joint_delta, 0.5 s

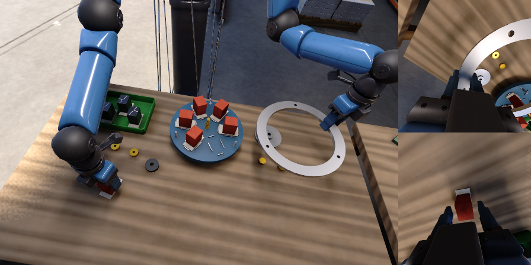R joints 4 34 44 0 -78 20, 614 -256 59, 0 0 -100, -41 -91 0, 60. L joints 29 17 92 0 -109 -9, 478 436 176, 0 0 -100, 33 -94 0, 29. Torso joints 823. Base. Camera 838 -37 673, -54 9 -83, 4 100 8

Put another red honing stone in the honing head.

R500506478500516500464 L505501502512496499489 B500500500
